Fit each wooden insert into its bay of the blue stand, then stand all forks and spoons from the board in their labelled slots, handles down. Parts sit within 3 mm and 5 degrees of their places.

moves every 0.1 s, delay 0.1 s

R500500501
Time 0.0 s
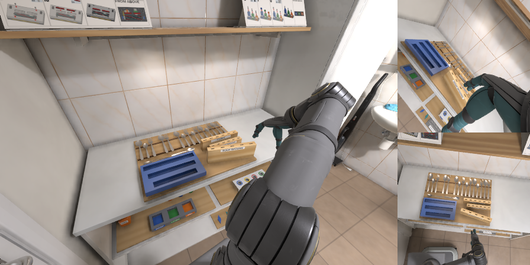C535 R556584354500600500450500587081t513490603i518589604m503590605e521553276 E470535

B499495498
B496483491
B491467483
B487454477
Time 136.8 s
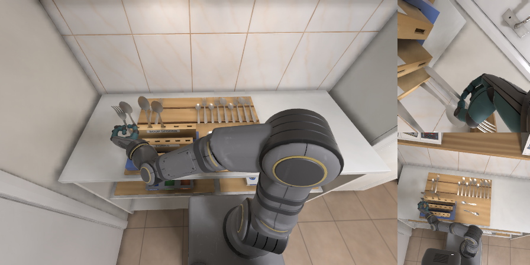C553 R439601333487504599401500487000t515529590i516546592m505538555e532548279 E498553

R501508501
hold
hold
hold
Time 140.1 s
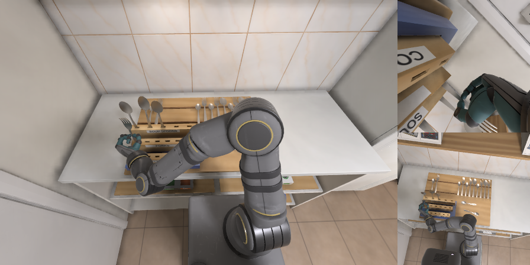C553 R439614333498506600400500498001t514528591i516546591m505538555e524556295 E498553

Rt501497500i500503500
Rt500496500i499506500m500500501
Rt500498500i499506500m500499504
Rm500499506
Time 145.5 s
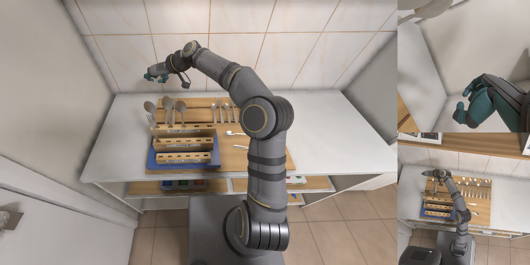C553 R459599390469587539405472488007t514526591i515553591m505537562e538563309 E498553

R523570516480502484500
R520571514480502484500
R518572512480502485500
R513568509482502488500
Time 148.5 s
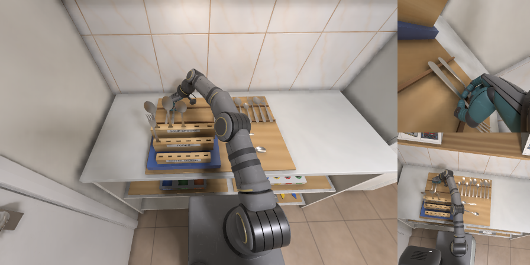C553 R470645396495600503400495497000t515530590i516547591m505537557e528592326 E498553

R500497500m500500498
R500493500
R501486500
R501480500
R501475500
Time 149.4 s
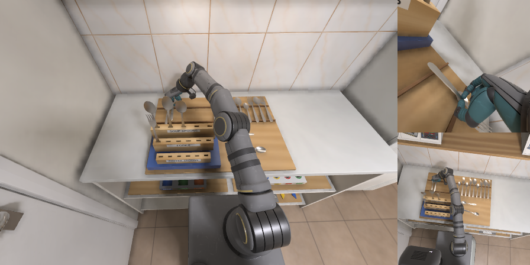C553 R470636396495600503400495497000t515530590i516547592m505537555e527591325 E498553

hold
hold
B500499500
Rt500503500i500496498 B500492500
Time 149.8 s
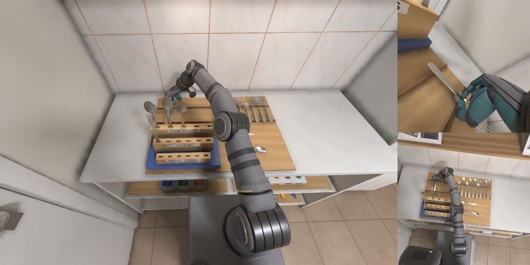C553 R470635396495600503400495497000t515530590i516547592m505537555e526591325 E498553

B500478500
B500462501
B500449501
B500442501
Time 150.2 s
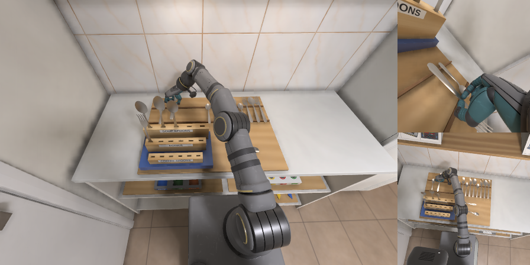C554 R473636393495600503400495496000t515530591i515547592m505537555e527591322 E498553

B500441500
B500445500
B500454501
B500467501
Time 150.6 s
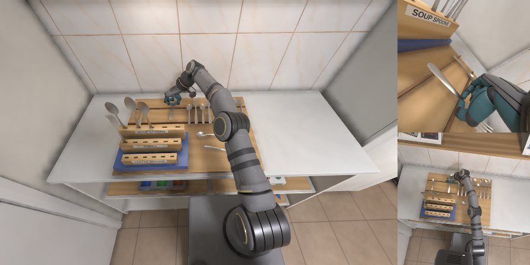C553 R470634394495600503400495496000t515530591i515547592m505537555e523590324 E498553

B500483500
hold
hold
hold
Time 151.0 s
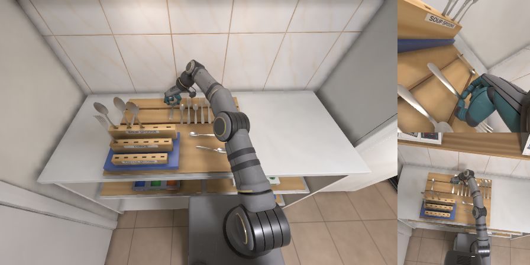C553 R468633394495600503400495497000t515530591i515547592m505537555e524588323 E498553

hold
R499490494501499499500
R496479487503499498500
R495461479507498496500
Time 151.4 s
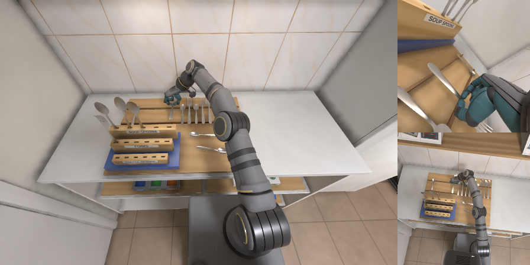C553 R468632393496600503400496496000t515530591i515547592m505537555e525588323 E498553

R496447473512498495500
R497437469517498494500
R497433466520499493500
R497434464523501494500
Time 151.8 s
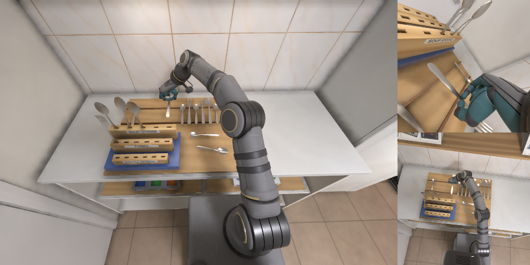C553 R467616386500599516400501494000t515530591i515547592m505537555e528571315 E498553

R497437463525502495500
R496442462526502497500
R495448461526502498500
R494455460526503500500
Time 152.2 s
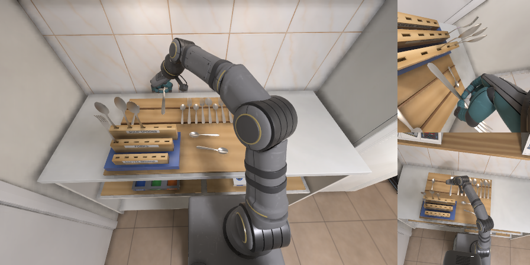C553 R465597376506591541400508497000t515530591i515547592m505537555e531553297 E498553

R493460459526503501500
R491466459526502503500
R489471459526500504500
R487477459526499505500
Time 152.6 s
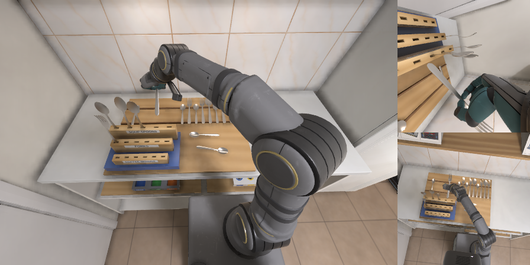C553 R463584364506576564400506502000t515530591i515546592m505537555e533544276 E498553

R486482459525498507500
R485487459525496508500
R484492460524494509500
R483497462523491509500
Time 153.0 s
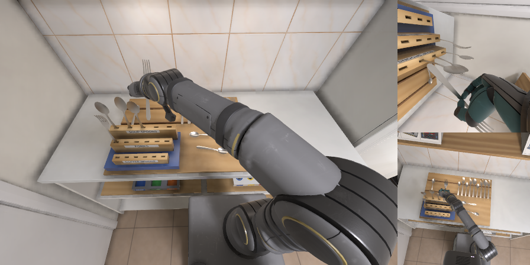C553 R458578352499556583400499500000t515530591i515546592m505537555e536542259 E498553

R482501464522489509500
R482505467521487509500
R482508469520485509500
R481511472519483508500
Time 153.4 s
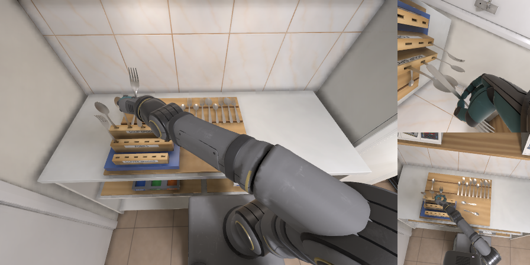C553 R452578341485535593401491488000t515530591i515546592m505537555e541543252 E498553

R481513474518482508500
R481515477517480507500
R482517480516479506500
R483518483515478505500
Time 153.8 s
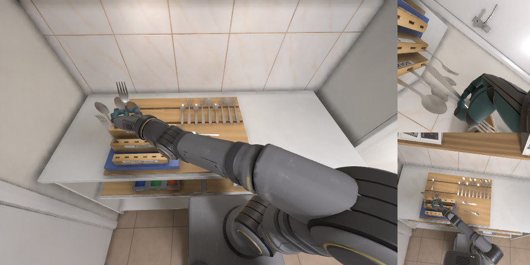C553 R445581334466514593406487467000t515530591i515546592m505537555e544543256 E498553

R484518486515478504500
R485518488515477504500
R486518491515477504500
R488518494515478503500
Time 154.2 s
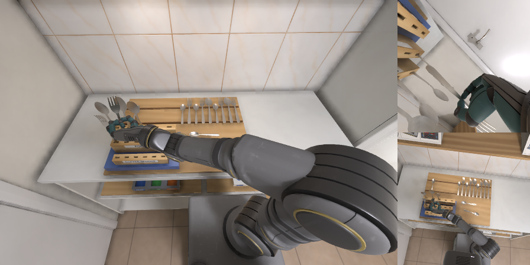C553 R439586329445498583417491445000t515530591i515546592m505537555e539542263 E498553

R490517496516479503500
R493514498516483504500
R495512500516486504500
R497514502512491504500
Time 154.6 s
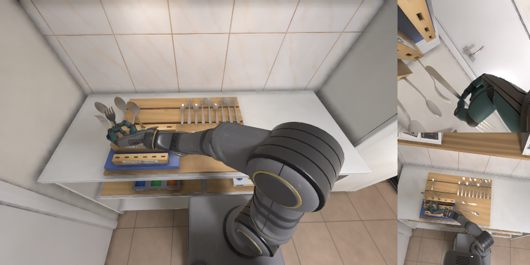C553 R435591327429483568431499428000t515530591i515546592m505537555e530543272 E498553

R499515505
R500513504
hold
hold
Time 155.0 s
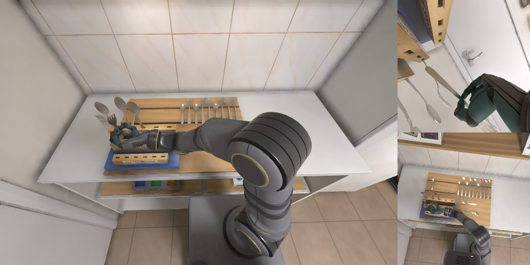C554 R431598326425476562436503423000t515530591i516546592m505537555e522550277 E498553

hold
hold
R499500502497507499500
R498500503495513498500
R497500503493519497500
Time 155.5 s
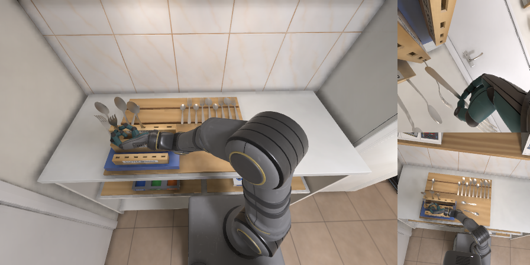C553 R434595328426476563435503424000t515530591i516546592m505537555e525546279 E498553

R496500503492522496500
R496500503491523496500
R496500503491523495500
R496501503491523495500
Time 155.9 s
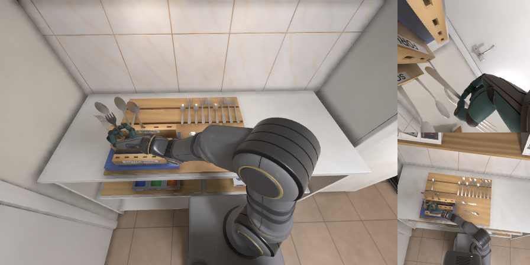C553 R433595329441483579420500440000t515530591i516546592m505537555e526545274 E498553

R496501503491523496500
R495501504491523496500
R495501504491522496500
R495500504491522496500
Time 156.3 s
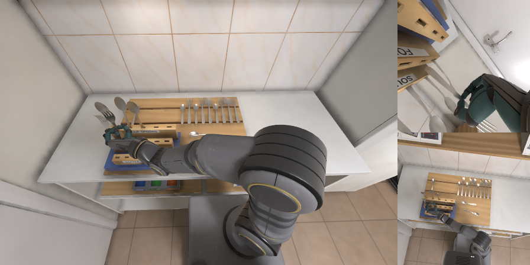C553 R432596331461493592408500461000t515530591i516546592m505537555e527544271 E498553

R495501504491522496500
R495501504491523496500
R496502504491522496500
R497504503493516497500
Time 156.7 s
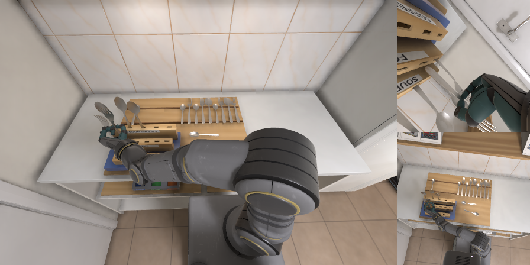C553 R431596332483503599401501483000t515530591i515546592m505537555e524544270 E498553

R499506502
R501507502
R501507501
R501505501500501500500
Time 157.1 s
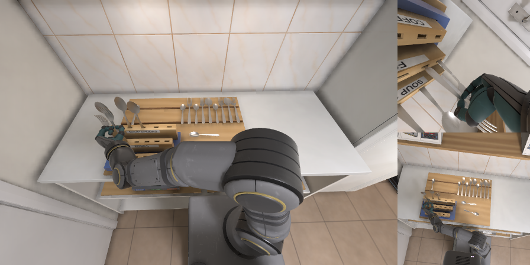C553 R429602333499509600400503498000t515530591i515546592m505537555e519549270 E498553

hold
hold
hold
hold
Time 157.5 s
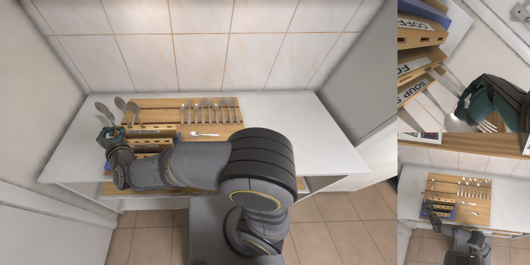C553 R429603333499509600400504499000t515530591i515546592m505537555e518549271 E498553

hold
hold
R502500501
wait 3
R501511502
R500521502501500500500
R500528502502500500500
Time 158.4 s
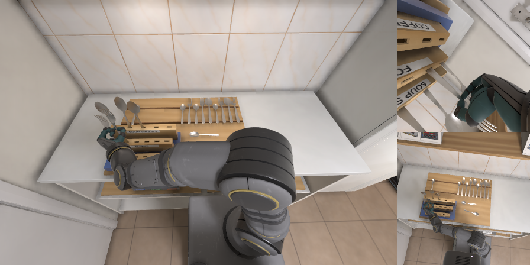C553 R431601333498509600400503498000t515530591i515546592m505537555e520546272 E498553

R501527501
R501521501502500500500
R501514500
R501508501500500500500
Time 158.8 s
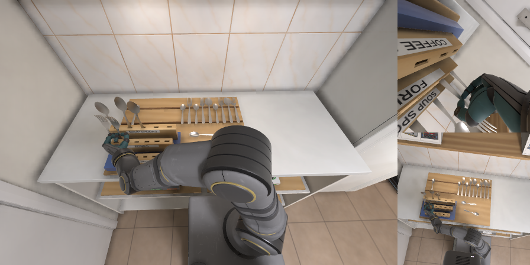C553 R429613334500507600400504499000t515530591i515546592m505537555e512552274 E498553

R501503500498500500500
hold
R501501501498500500500
hold
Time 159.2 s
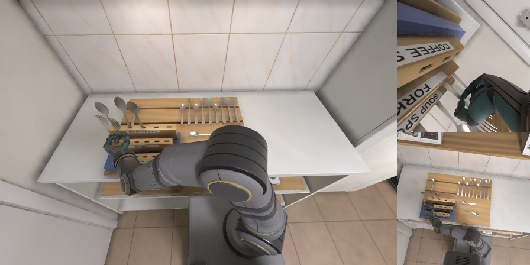C553 R431610333498508600400504498000t514530591i515547592m505537555e513549275 E498553

hold
hold
R501500501
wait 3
Rt501502499i501497498
Rt500501500i500499500
Rt500499500i500501500
Rt500498500i500502500
Rt500497500i500503500
Rt500496500i499505500m500500501
